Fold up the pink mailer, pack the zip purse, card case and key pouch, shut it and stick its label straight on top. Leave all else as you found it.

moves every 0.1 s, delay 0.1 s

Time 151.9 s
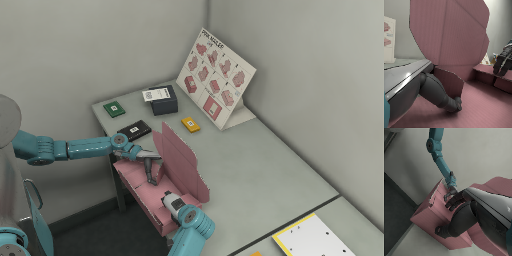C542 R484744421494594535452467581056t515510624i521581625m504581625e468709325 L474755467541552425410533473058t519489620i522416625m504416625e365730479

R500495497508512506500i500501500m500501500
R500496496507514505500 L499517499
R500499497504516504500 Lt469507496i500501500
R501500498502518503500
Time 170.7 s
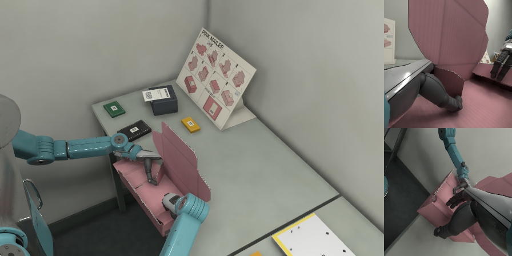C542 R485748420507599513447492584069t515507625i521590626m504592625e467711333 L474756467542553426410534473057t522488620i521416626m504416625e365730479

Li500501499
hold
Rt500501500i500499500m500499500
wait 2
R501502500t500501500i500498500
hold
Rm500499500
hold
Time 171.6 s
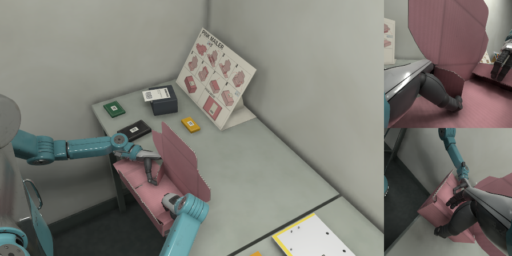C542 R485748420507599513447492584066t515509625i521589626m504591625e467711332 L474756467542553426410534473057t522488620i521416625m504416625e365730479

Rt500501500
Li500501501
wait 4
Rt500501500i500498500m500499500
hold
Rt500501500
Rt500501500i500498500m500499500 Li501501499
Rt500501500
Rt500501500i500497500
Rt500501499
Rt500501499m500499500 Li500501500
Rt500502499i500497499m500498499
Rt500503500i500495500m500497500
Rt500504500i500494500m500496500
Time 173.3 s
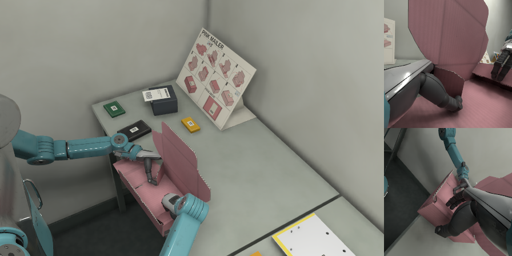C542 R485748420507599513447492584061t515512625i521588626m504589625e467711332 L474756467542553426410534473057t522488620i522416625m504416625e365730479

Rt500504500i500494500m500496500
Rt500503500i500494500m500497500
Rt500504500i500494500m500497500 Li499501501
Rt500503499i500494499m500497500
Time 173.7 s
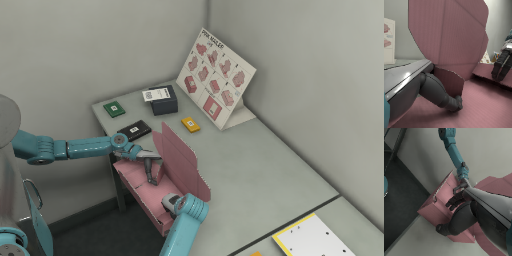C542 R485748420507599513447492584053t516516625i521584626m504584625e467711332 L474756467542553426410534473057t522488620i522416625m504416625e365730479

Rt500503499i500494499m500497500
Rt500503500i500494500m500496500
Rt500503500i500494500
Rt500503500i500494500m500496500
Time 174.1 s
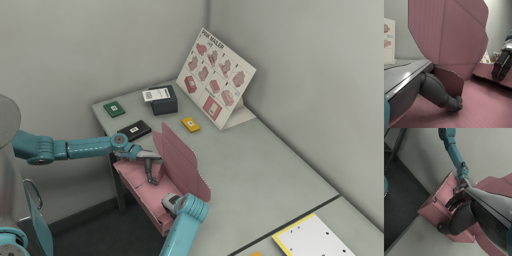C542 R485748420507599513447492584046t516520624i521581625m504581625e467711332 L474756467542553426410534473057t522488620i521416626m504416625e365730479

Rt500503499i500493499
Rm500496499 Li501502500
Rt500503499
Rt500503500 Li501502499
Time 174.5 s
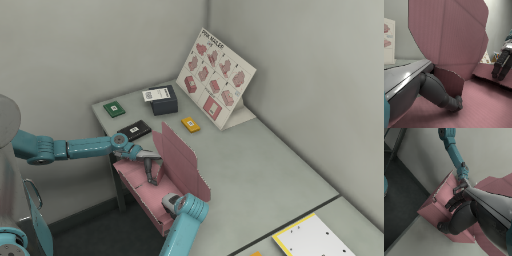C542 R485748420507599513447492584042t516522624i521578625m504579625e467711332 L474756467542553426410534473057t522488620i521416626m504416625e365730479

hold
Rm500498500 Li500501499
hold
Li500501500
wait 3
R502502499 Li500501501
hold
Rm500497500
hold
hold
R503502500
hold
Rm500497499
hold
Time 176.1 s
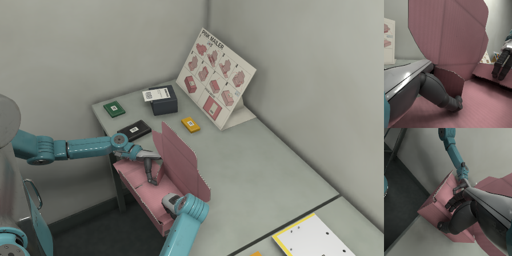C542 R485748420507599514447492584041t516522624i521578625m504578625e467711332 L474756467542553426410534473057t522488620i521416625m504416625e365730479

hold
Li500501499
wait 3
R503503499
hold
R503503499
R503504498
Li500502501
R504504498i500495500
R504505498
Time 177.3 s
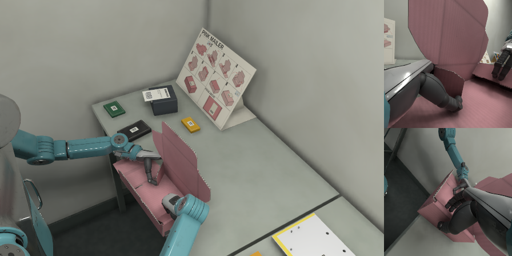C542 R485748420507599514447492584040t516523624i521578625m504579625e467711332 L474756467542553426410534473057t522488620i521416625m504416625e365730479

hold
R504505497
R504506497 Li500501500
R504506497
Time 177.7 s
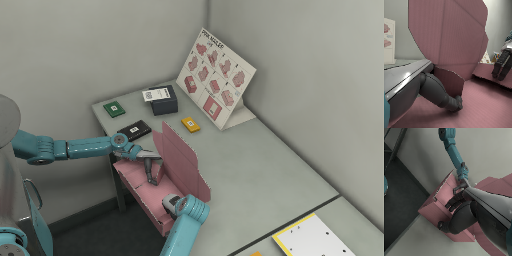C542 R485748420507599514447492584040t516523624i521579625m504579625e467711332 L474756467542553426410534473057t522488620i521416626m504416625e365730479

R504506497
hold
hold
R504506497
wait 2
R502501501500500500500 Li501501499
hold
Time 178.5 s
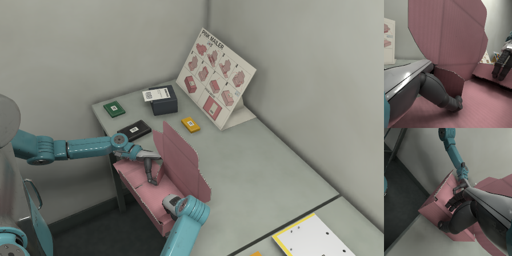C542 R485748420507599515447491584041t516524624i521580625m504580625e467711332 L474756467542553426410534473057t522488620i521416626m504416625e365730479

hold
Li500501500
R502501501500500500500
Rm500498500
hold
Rt500503499i500494499m500497500
hold
Li500501501
hold
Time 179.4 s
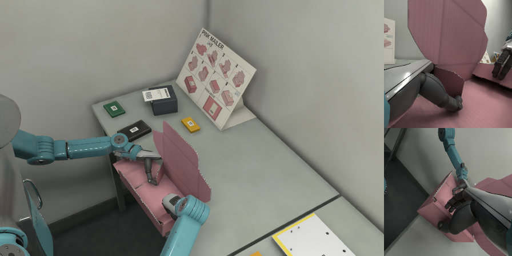C542 R485748420507599516446490584038t516523624i521577625m504577625e467711332 L474756467542553426410534473057t522488620i521415625m504416625e365730479

Rt500504500
hold
R503504499499500500500
R504507496498501500500 Li499502500
R503507496497501500500
R503507496498501500500t500502500
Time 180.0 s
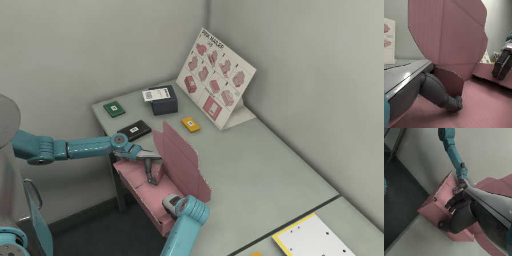C542 R485748420507599515447491584038t516525624i521578625m504578625e467711332 L474756467542553426410534473057t522488620i521416626m504416625e365730479

R502506497498501500500i500493500m500495500
hold
R502506497498501500500m500495499 Li501501499
R501506497
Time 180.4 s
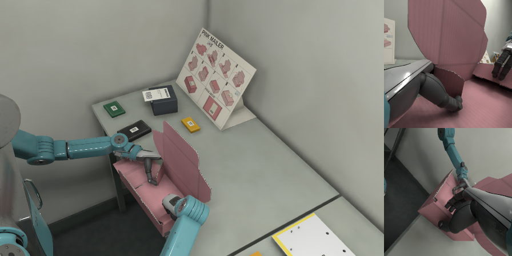C542 R485748420507599515448491585038t515525624i521578626m504578626e467711331 L474756467542553426410534474057t522488620i520416626m504416625e365730479

R501505497499501500500
Rm501495499
R501505497498501500500i500493499
R501504497
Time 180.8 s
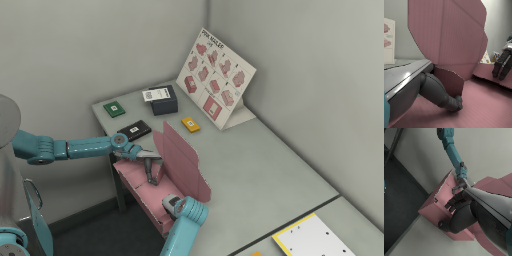C542 R485748419507599515449491586038t515525624i521578626m504578625e467711330 L474756467541553426410534474057t522488620i521416625m504416625e365730479

R501504497499501501500
R501504497 Li500501501
R501504497t501501499
R500503497i500495499m500496499
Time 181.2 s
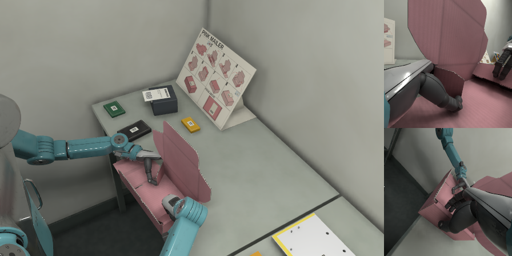C542 R485748419507599515450490586038t515525624i521577626m504578625e467712330 L474756467541553426410534474057t522488620i521416625m504416625e365730479

R500503497498501500500t500501500i500498500m500498500
Rt500499500i500501500m500501500
R501503498499501500500t500498501i500502500m500502500
Rt500499500i501500500m500501500
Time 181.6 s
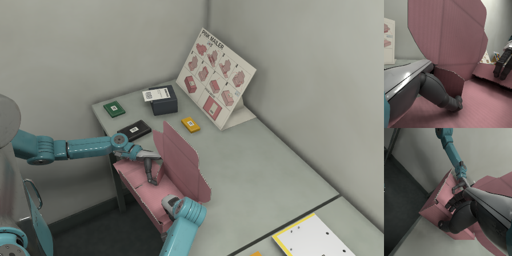C542 R484747419507599514451491587038t516525624i521579626m504579626e466711329 L474756467542553426410534473057t522488620i521416626m504416625e365730479

R500503499t500498500i501500500
R500502500500501501500t500498500i500501500m500501500
R500502500t500489501i500506500m501507500
R500501500t500493501i500502500m501503500 Li500501499
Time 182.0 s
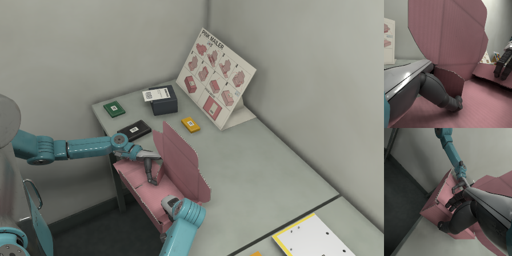C542 R484747418507599514452491587043t515523624i521581625m503581626e466712328 L474756467541553426410534473057t522488620i521416626m504416625e365730479

R499501500499501500500t500489500i500507500m501508500
R499501500500502500500t500495500i500503500m500501500
R497501499500506501500t500493500i500507500m500503500
R494501498500512501500m500499500
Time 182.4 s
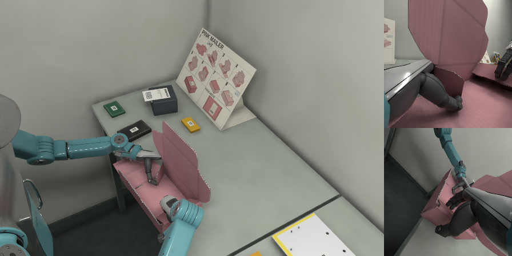C542 R483747418507599514454491588060t515513625i521588626m504588626e466712327 L474756467542553426410534474057t522488620i521416625m504416625e365730479

R491502497500515501500i500502500
R489502497501517501500i500497500
R489502497501518501500i500494500 Li500501501
R489501497500517501500m500498500
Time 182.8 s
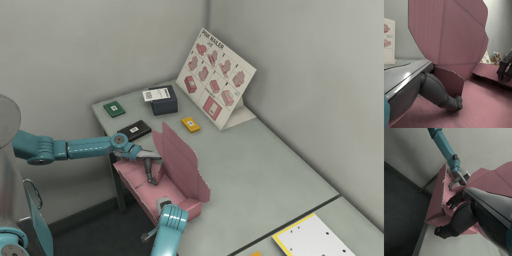C542 R479747416509599513477489597065t515509625i521589626m504588626e463715321 L474756467542553426410534474057t522488620i521416625m504416625e365730479

R491501498500517501500
R493502500501518501500
R494502502501518501500
R494502502501518500500m499498499
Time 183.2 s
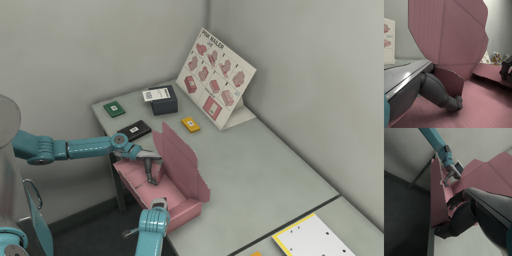C542 R475747415511599512499488599063t515509625i521586626m504588626e458718318 L474756467542553426410534473057t522488620i521416626m504416625e365730479

R495502503500518500500m499498499
R497502504500517500500
R499502506500517499500m500498500
R500502507500518498500m500498500
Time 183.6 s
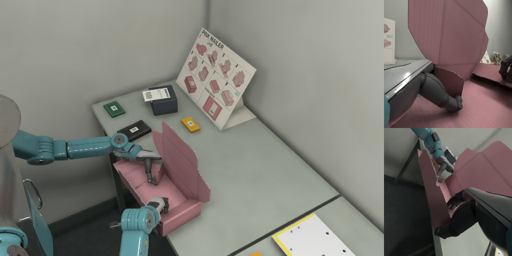C542 R472748417514599509528487595063t515509625i521586626m504587625e453724320 L474756467542553426410534473057t522488620i521416626m504416625e365730479

R501501508500518498500
R502501509500516498500
R505501509500512498500 Li501501499
R508502508500507499500m500500501
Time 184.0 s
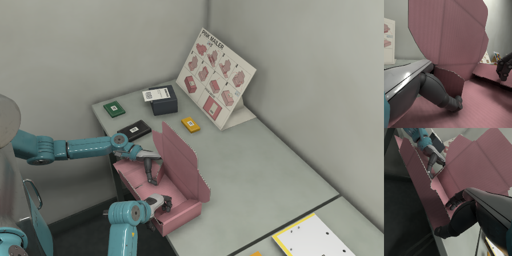C542 R472747419519598506549486586062t515509625i521586626m504585625e448729328 L474756467542553426410534473057t522488620i521416626m504416625e365730479

R509502507499505499500m500501501
R510502506498505499500
R508504503495507497500t500498500m500500501
R508505500492510494500t500503500i500498500m500498500
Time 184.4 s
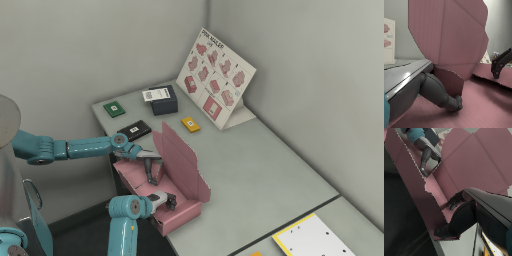C542 R475748422521598502557486581065t516506625i521586626m504586625e448730333 L474756467542553426410534473057t522488620i522416625m504416625e365730479

R508506499490512493500t500510500i500495500m499497500 Li500502501
R508508498489514494500t500516499i500492499m498495499
R509509497490513495500t501518499i500492500m497494500 Li499502501
R509509495492510497500t501515499i500496500
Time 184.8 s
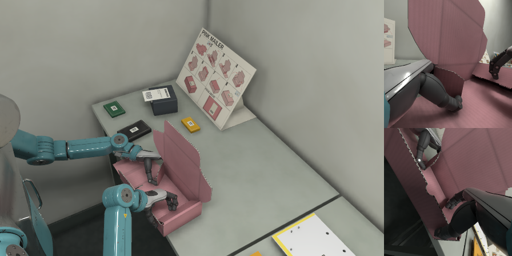C542 R476748422529595486568490573061t513507624i521579625m508587624e447730342 L474756467542553426410534473057t522487620i521415626m504416625e365730479

R509508495495507499500t502511500i500501501m496493501
Rt503507500i500504500m496494501
Rt503505500i500504500
R509507494t503504500i500504500m496495501
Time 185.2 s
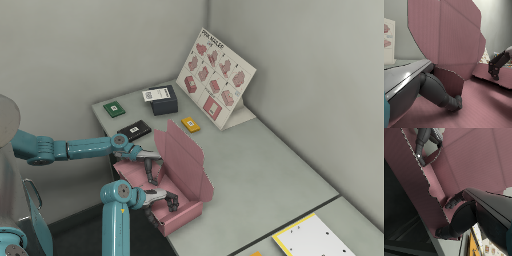C542 R476748422532593481571490570061t512508624i521580626m509588624e446730345 L475756467542553426410534473057t522487620i521415626m504416625e365730479

Rt503503500i500503500 Li501503499
R507506494499504501500t502503500i500503500m495496501
R504504495500503502500
R500502496502502503500t501504500i500501500
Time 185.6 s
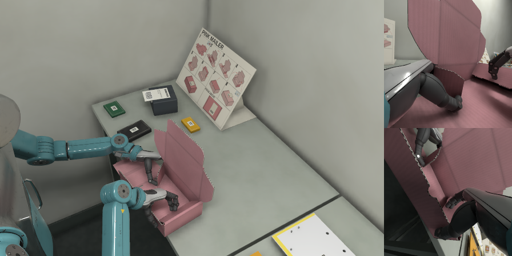C542 R476748422532593481571490570063t514507624i521583626m509588624e446730345 L475756467542553426410534473057t522487620i521415625m504416625e365730479

R497500497503501504500t501504500i500499500m496494501
R497497497504502504500i500499500m497494500
R498495496505502505500t500498500i500502500m499496500
R500493495506503506500m499498500
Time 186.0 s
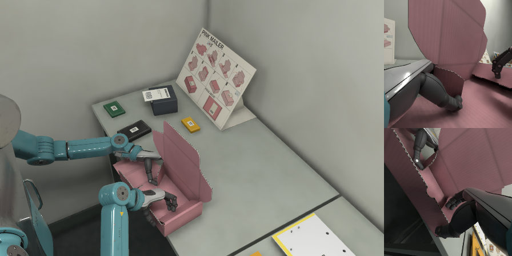C542 R474747421527595487572489569058t515511624i521583626m505586625e445731344 L475756467542553427410534473057t522487620i521415625m504416625e365730479

R502493495505504505500 Li500503501
R502496498503503503500
hold
hold
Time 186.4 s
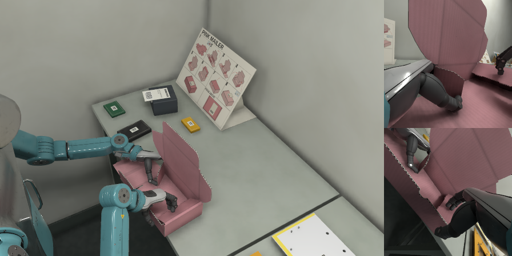C542 R474744420522597493575488565062t515508624i521585626m504585625e444732342 L475756467542553427410534473057t522487620i521415626m504416625e365730479

R501501501 L501501501500500500500
hold
hold
hold
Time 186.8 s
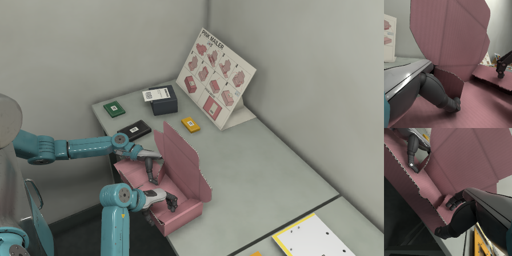C542 R474744420522597493575488565061t515508624i521585626m504584625e444732342 L475755467541551424409531471057t516488621i521416626m504416625e365730480

hold
R503509504496498496500m500501500 L498513501508501498500
R504515508493496494500 L496518500510502497500i501502499
R502508505497497497500 L496518500
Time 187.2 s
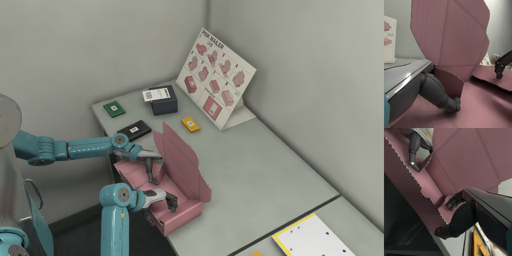C542 R475745420524597491574488566061t515508624i521585626m504584625e444731342 L475755467542551425410533472057t517488620i521416626m504416625e365730479

R500499499502500502500
R501493495505503505500 L497517499507500499500
R503491494507504506500 Li500504500
R504491494508505505500
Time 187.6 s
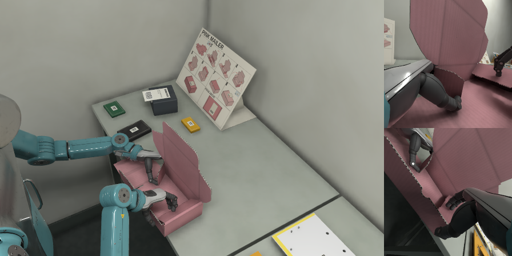C542 R475744420523597493574488566062t515508624i521585626m504586625e444732342 L475755467542553426410534474056t520487620i522415625m504416625e366730479

R504492494508505505500
R503493495507504504500
R502496497505503502500
R502499499 Li499505500
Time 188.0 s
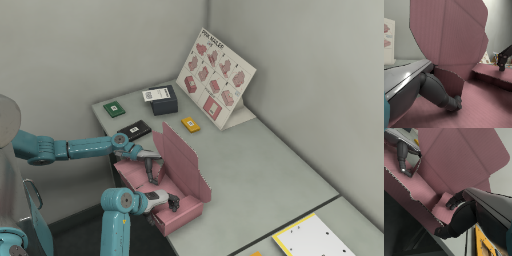C542 R475741418517598502578485561062t515508624i521585626m504586625e443733339 L475755467542553426410534474056t520487620i522415625m504416625e366730479

hold
hold
R503502502502500499500 Li500505501
R505502503503501497500
